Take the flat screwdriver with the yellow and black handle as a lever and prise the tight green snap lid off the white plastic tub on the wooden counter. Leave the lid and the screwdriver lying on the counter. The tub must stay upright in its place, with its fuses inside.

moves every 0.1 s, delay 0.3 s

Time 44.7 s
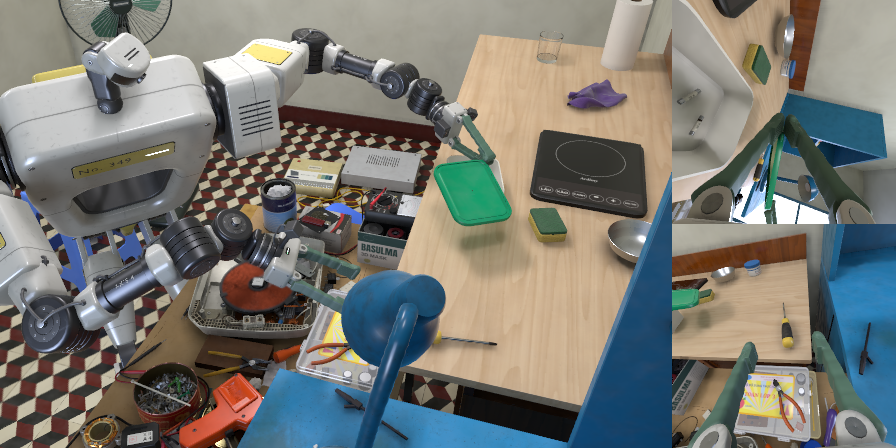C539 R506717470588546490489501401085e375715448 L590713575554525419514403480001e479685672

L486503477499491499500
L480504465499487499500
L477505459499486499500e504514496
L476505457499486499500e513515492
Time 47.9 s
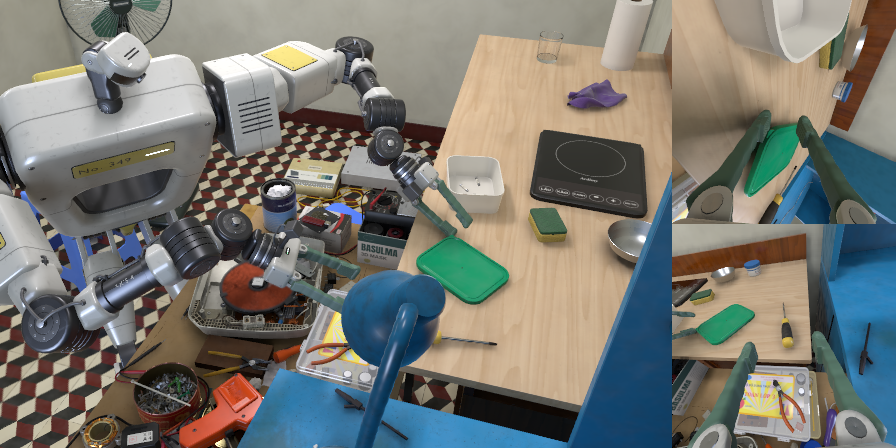C539 R506717470588546490489501401085e375715448 L571740544565564459554423467040e513681650

L484499511503500504520
L485494510
L488486507500500500500
L492474505499500498500
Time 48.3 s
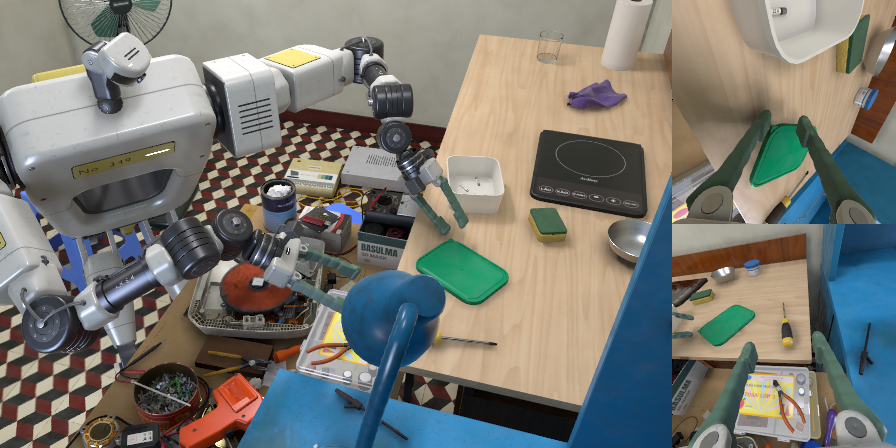C539 R506717470588546490489501401085e375715448 L566740548556575465564434460040e516680647

L495463503498500497500
L497460502497500496500e500493501
L498462501497499496500e500488500
L498472500498500497500e501489498
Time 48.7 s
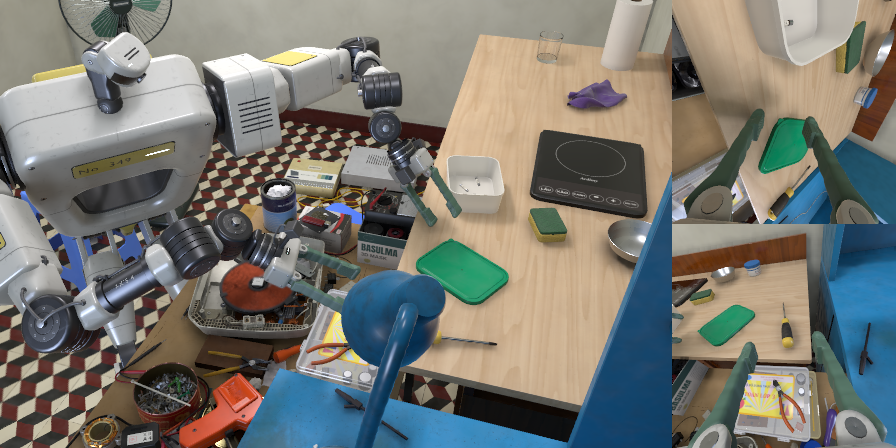C539 R506717470588546490489501401085e375715448 L562732550557574465563433461060e514680649

L500483500499500498500e501494498
L500493500e500496500
Le500498500
hold
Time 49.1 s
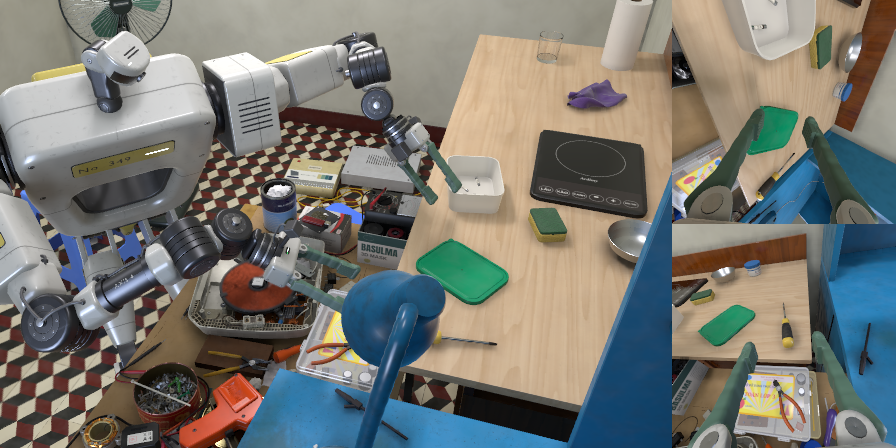C539 R506717470588546490489501401085e375716448 L561718551561570462560428464060e514677649

hold
hold
hold
hold
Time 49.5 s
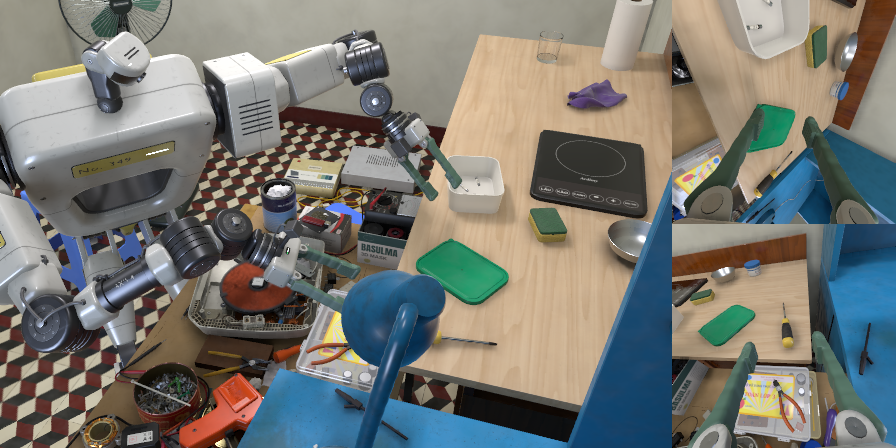C539 R506717470588546490489501401085e375715448 L561717551561569462559428464060e514676649

hold
hold
hold
hold
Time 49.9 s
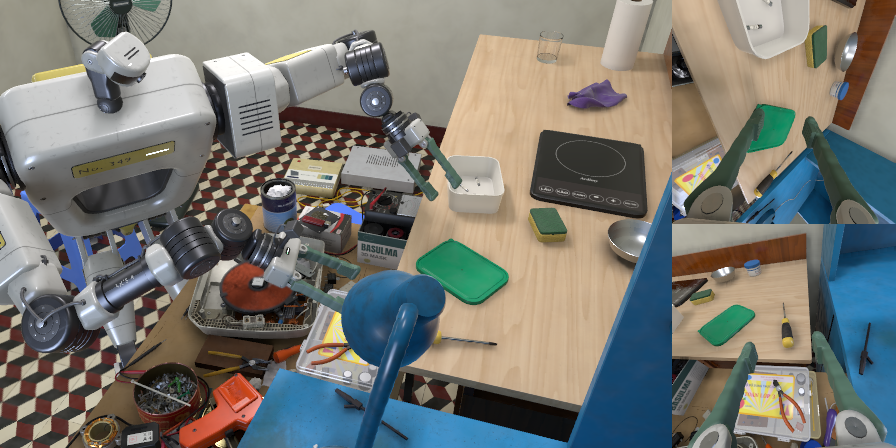C539 R506717470588546490489501401085e375715448 L561717551561569462559428464060e514676649

hold
hold
hold
hold
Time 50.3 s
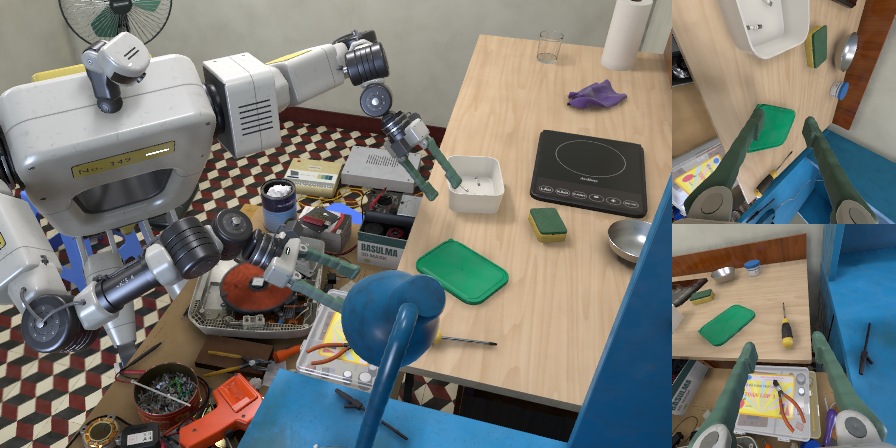C539 R506717470588546490489501401085e375715448 L561717551561569462559428464060e514676649

done
